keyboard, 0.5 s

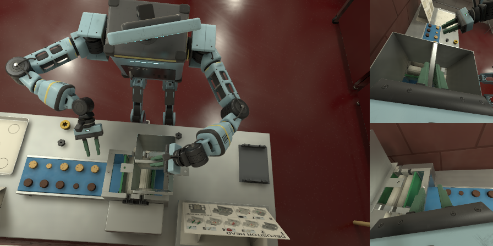R -313 1176 366, 17 58 -80, -98 0 -21, 32. L -44 1094 306, -77 64 3, 4 0 100, 14. Base. Camera 1506, 7 91 40, 100 -7 0

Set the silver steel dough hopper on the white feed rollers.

L> a71 f25 s10 e1 x14
